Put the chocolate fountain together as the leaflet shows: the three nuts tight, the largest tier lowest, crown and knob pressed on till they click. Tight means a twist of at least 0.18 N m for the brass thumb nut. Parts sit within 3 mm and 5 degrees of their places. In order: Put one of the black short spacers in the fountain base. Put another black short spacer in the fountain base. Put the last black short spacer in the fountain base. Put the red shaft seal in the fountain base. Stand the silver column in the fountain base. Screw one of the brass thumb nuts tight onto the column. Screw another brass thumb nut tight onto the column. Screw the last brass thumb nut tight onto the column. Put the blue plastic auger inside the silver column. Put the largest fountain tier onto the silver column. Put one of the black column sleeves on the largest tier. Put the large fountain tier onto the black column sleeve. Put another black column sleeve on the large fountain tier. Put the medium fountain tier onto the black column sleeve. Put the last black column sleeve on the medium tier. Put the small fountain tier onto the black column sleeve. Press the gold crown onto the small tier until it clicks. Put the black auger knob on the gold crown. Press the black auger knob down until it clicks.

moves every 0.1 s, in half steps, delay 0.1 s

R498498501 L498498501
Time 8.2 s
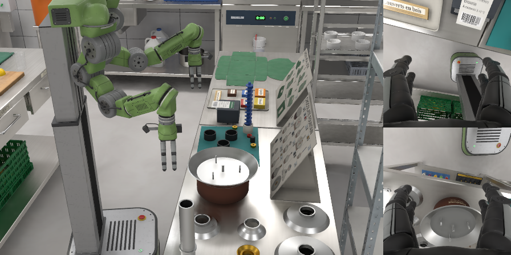C530 R473745626500600500493500600126t518426647i518574647m482574647r482426647e417710671 L498745806500600500507500400126t518574647i518426647m482426647r482574647e429706784

R508498494t500506500i500494500m500494500r500506500
R520500483t500512500i500489500m500489500r500511500
R524502472500502500500t500511500i500489500m500489500r500511500e527492477 L497500499
R519502466500506500500t500509499i500490499m500490499r500510499e525490478
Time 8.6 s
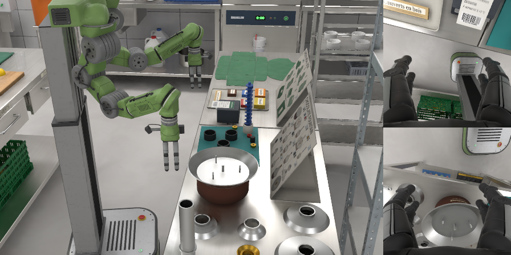C530 R476745623499600500494500600110t518437647i518563647m482563647r482437647e421709668 L498745807500600500507500400126t518574647i518426647m482426647r482574647e429706784

R496506462499514498500t500506500i500489500m500489500r500511500e509492487 Le500502500
R463516458499522498500t500505500i500489500m500489500r500511500e489498496 Le500504500
R433522449499530498500t500505500i500488500m500488500r500512500e477502503 Le500504500
R415528438499534498500t500507500i500489500m500489500r500511500e476512501
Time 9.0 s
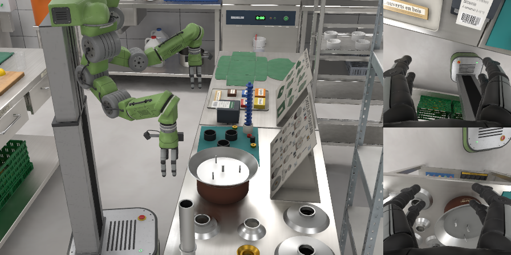C530 R470748613500600501510499600090t518444647i518550647m482550647r482450647e420708667 L498745806500600500507500400126t518574647i518426647m482426647r482574647e428707784

R406530433498536501500t500508500i500489500m500489500r500511500e481516498
R404532434498536501500t500508500i500495500m500495500r500505500
R410530438498532501500t500509500i500495500m500495500r500505500
R417526443498528501500t500509500
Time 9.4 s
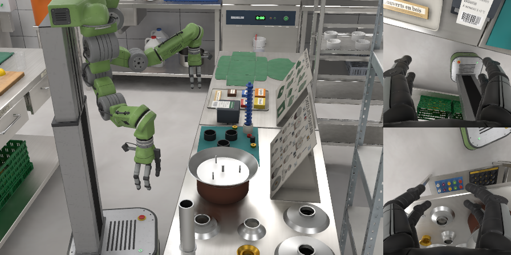C530 R450755599501600501535499594070t518455647i518541647m482541647r482459647e416712665 L498745806500600500507500400126t518574647i518426647m482426647r482574647e429707784

R433520456498524501500t500501500i500494499m500494499r500506499
R453514470498516501500t500513498i500476495m500476495r500524495
R474506484499508503500t500501500i500498500m500498500r500502500
Rt500502500i500506501m500506501r500494501
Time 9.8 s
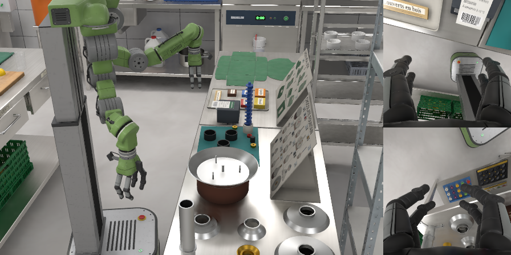C530 R440759592500600501547499588045t518465646i518526645m482526645r482474645e415713662 L498745806500600500507500400126t518574647i518426647m482426647r482574647e429707784

Ri500512502m500512502r500488502
hold
R498500501
hold
B500500499
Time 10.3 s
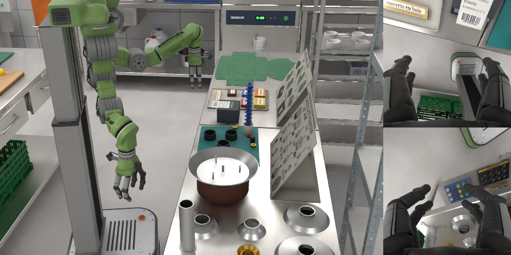C530 R440759592500600500547500588059t518462647i518538647m482538647r482462647e415713662 L498745806500600500507500400126t518574647i518426647m482426647r482574647e429707784

B503497492
B507492479
B511486466
B514481454
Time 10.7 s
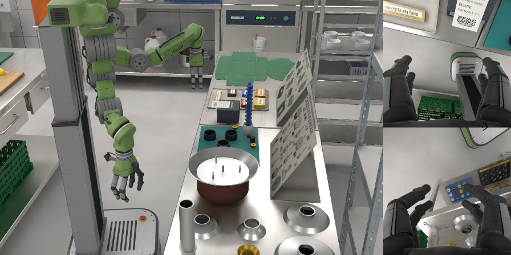C530 R435758588500600500551500586059t518462647i518538647m482538647r482462647e414713658 L503745800500600500502500400126t518574647i518426647m482426647r482574647e435707778

B517477443
B520474435
B521472429
B522470426
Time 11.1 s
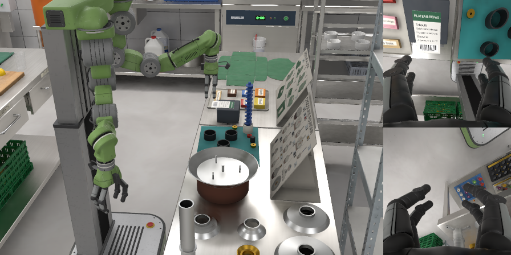C530 R419759571500600500565500576059t518462647i518538647m482538647r482462647e410713643 L523745767500600500484500401126t518574647i518426647m482426647r482574647e453707757

B522470427
B521472430
B519474435
B517477443
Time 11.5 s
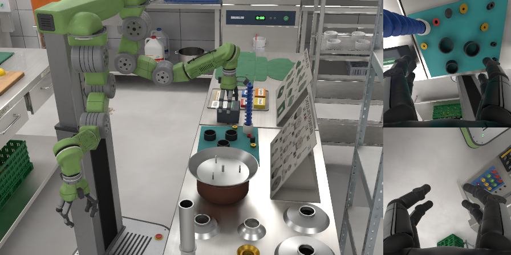C530 R394759555500600500580500560059t518462647i518538647m482538647r482462647e401713628 L539745724500600500463500407126t518574647i518426647m482426647r482574647e468707730

B514482453
B510487465
B507492478
hold
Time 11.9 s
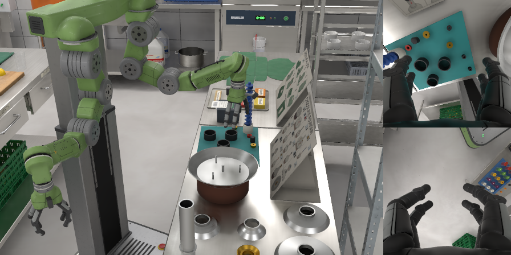C530 R378759548500600501587500549059t518462647i518538647m482538647r482462647e396713621 L543745697500600501451501413126t518574647i518426647m482426647r482574647e473707715

hold
hold
hold
hold
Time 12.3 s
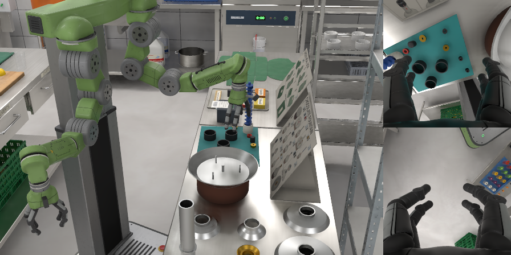C530 R377759549500600500588500548059t518462647i518538647m482538647r482462647e396713621 L544745697500600500451500413126t518574647i518426647m482426647r482574647e473707715

hold
R498494499 L498494499
R499480502e500482500 L499480502e500482500
R498464503e500466500 L498464503e500466500
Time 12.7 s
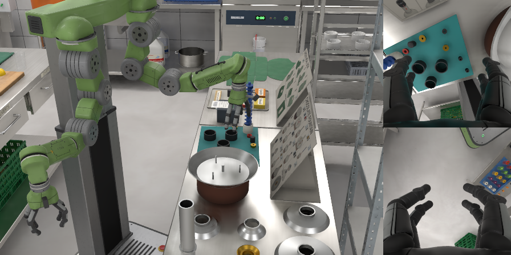C530 R377758548500600500588500548059t518462647i518538647m482538647r482462647e396712621 L544744696500600500451500413126t518574647i518426647m482426647r482574647e473705715

R498450503e500456500 L497452505e500454500
R498448503e500454500 L498450503e500452500
R499452502e500454500 L499452502e503452499
R499460502e500458500 L500458500e500458500
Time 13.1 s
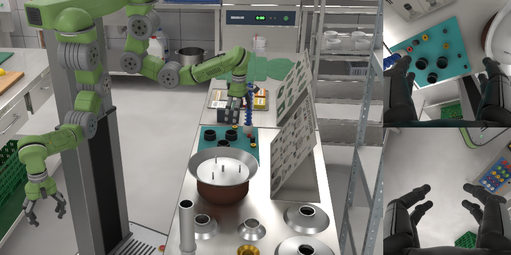C530 R377748548500600500588500548059t518462647i518538647m482538647r482462647e396702621 L544734696500600500451500413126t518574647i518426647m482426647r482574647e473695715

R499470502e500464500 L499468502e500466500
R499484502e500478500 L499484502e500482500
hold
hold
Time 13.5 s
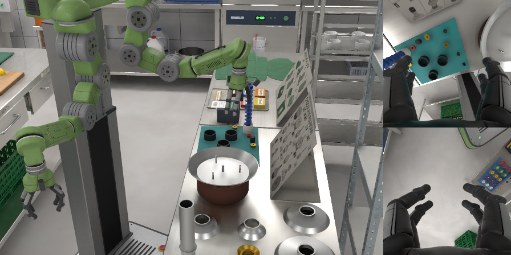C530 R377743548500600501588500548059t518462647i518538647m482538647r482462647e396697621 L544728696500600500451500413126t518574647i518426647m482426647r482574647e473690715

hold
hold
E501500
E516501
E545502
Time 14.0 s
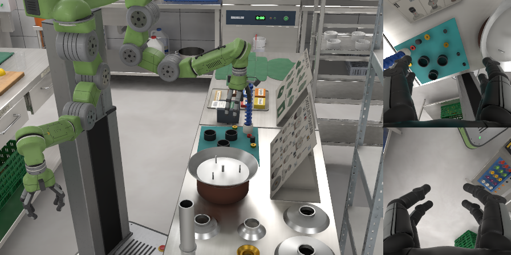C530 R377743548500600500588500548059t518462647i518538647m482538647r482462647e396697621 L544728696500600500451500413126t518574647i518426647m482426647r482574647e473690715

E578504
E602505
E609505
E595504
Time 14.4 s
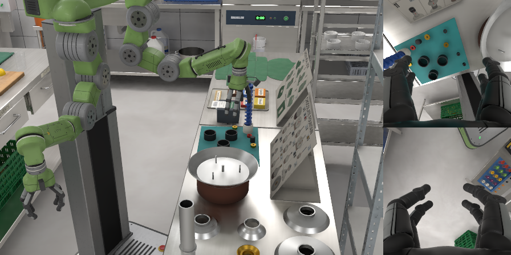C530 R377742548500600500588500548059t518462647i518538647m482538647r482462647e396697621 L544728696500600500451500413126t518574647i518426647m482426647r482574647e473690715

E563503
hold
hold
hold
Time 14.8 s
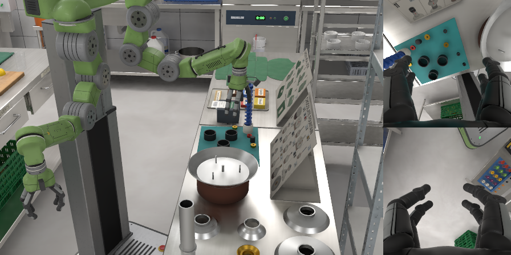C530 R377742548500600500588500548059t518462647i518538647m482538647r482462647e396697621 L544728696500600500451500413126t518574647i518426647m482426647r482574647e473690715

hold
hold
hold
L490512489500496500500t500498500i500502500m500502500r500498500
L482526475499490498500t500493500i500507500m500507500r500493500e481506498
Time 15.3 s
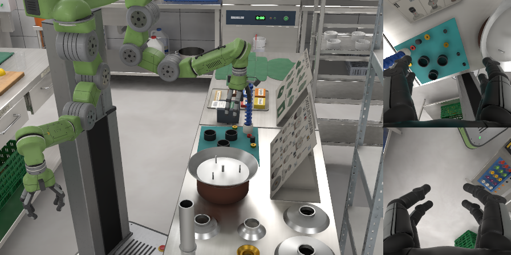C530 R377742548500600500588500548059t518462647i518538647m482538647r482462647e396697621 L543729695500600500452500412126t518573647i518427647m482427647r482573647e473691715

L472536464499484498500t500488500i500512500m500512500r500488500e472506497
L466542456499482498500t500489500i500511500m500511500r500489500e466510498
L458546458498482496500t500491500i500511500m500511500r500489500
L451544465497480493500t500494500i500511500m500511500r500489500
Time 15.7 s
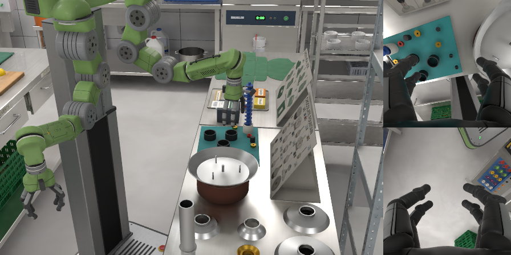C530 R377743548500600500588500548059t518462647i518538647m482538647r482462647e396696621 L536739686502600500464501407104t518560647i518440647m482440647r482560647e466693714

L441542483495482489500t500496500i500511500m500511500r500489500
L436540501494484487500t500495500i500511500m500511500r500489500
L436540519493486485500t500493500i500511500m500511500r500489500
L440540532495490485500t500492500i500511500m500511500r500489500
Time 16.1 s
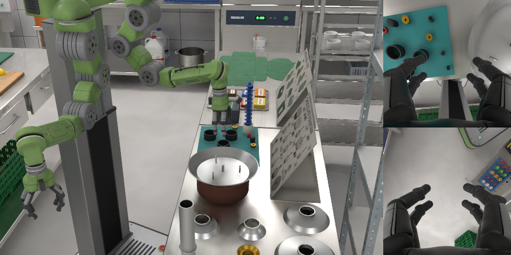C530 R377743548500600500588500548059t518462647i518538647m482538647r482462647e396696621 L524748685511599497476500403083t518553647i518454647m482454647r482546647e449699721

L445546534498494486500t500491500i500512500m500512500r500488500
L454554528498496486500t500491500i500512500m500512500r500488500
L467564511497498488500t500491500i500512500m500512500r500488500
L480570496498500490500t500492500i500512500m500512500r500488500
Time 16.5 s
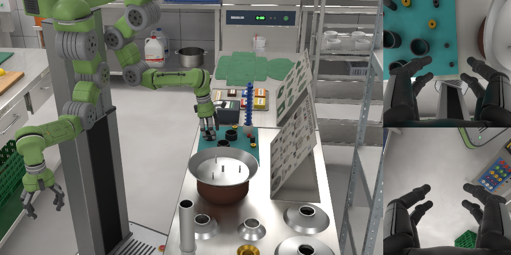C530 R377742549500600500588500548059t518462647i518538647m482538647r482462647e396696621 L514759690522598496480500402058t518541647i518468647m482468647r482532647e433702730

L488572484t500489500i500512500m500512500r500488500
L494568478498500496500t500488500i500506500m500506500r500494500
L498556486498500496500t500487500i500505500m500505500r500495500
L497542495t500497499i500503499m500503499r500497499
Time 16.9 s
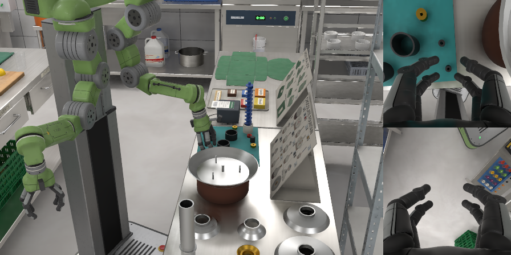C530 R377742548500600500588500548059t518462647i518538647m482538647r482462647e396696621 L512774687525597495480500402033t518527647i518478647m482478647r482522647e433705732

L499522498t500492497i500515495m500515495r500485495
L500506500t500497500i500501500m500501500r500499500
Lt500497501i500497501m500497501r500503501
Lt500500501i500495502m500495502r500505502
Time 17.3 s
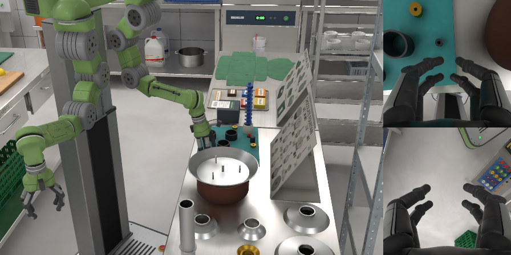C530 R377742548500600500588500548059t518462647i518538647m482538647r482462647e396696621 L512777686525597495479500402023t518522646i518483646m482483646r482517646e433706732

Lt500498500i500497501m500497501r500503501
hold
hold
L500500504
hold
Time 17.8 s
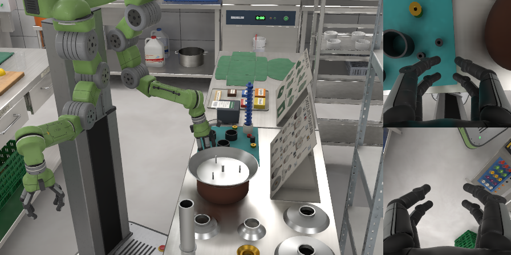C530 R377742548500600500588500548059t518462647i518538647m482538647r482462647e396696621 L512777686525597495479500402024t518520646i518480647m482480647r482520647e433706732

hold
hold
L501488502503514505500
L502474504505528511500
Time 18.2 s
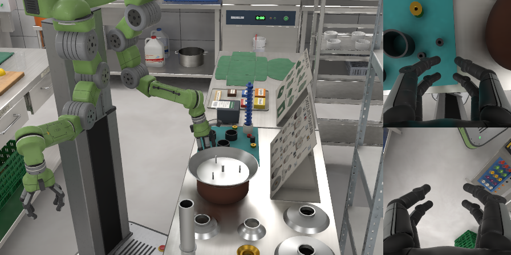C530 R377742548500600500588500548059t518462647i518538647m482538647r482462647e396696621 L512776687524597495475501403024t518520646i518480647m482480647r482520647e433706731

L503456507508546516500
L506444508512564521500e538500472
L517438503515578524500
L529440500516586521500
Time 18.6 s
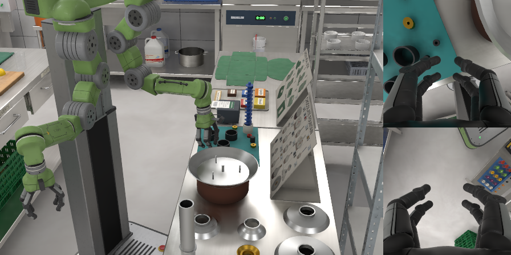C530 R377743549500600500588500548059t518462647i518538647m482538647r482462647e396697621 L513765688508600496435502424024t518520646i518480647m482480647r482520647e440705726

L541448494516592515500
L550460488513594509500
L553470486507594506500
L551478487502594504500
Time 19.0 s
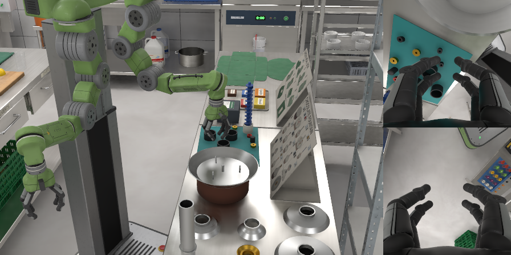C530 R377742548500600500588500548059t518462647i518538647m482538647r482462647e396697621 L523756685500600503401500484024t518520646i518480647m482480647r482520647e455703718

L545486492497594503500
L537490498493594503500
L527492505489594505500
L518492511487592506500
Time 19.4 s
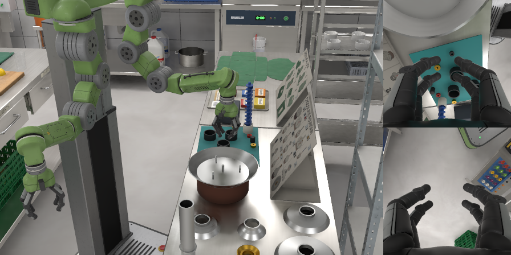C530 R377742548500600500588500548059t518462647i518538647m482538647r482462647e396697621 L532754684498600499415498553024t518520646i518480647m482480647r482520647e464704715

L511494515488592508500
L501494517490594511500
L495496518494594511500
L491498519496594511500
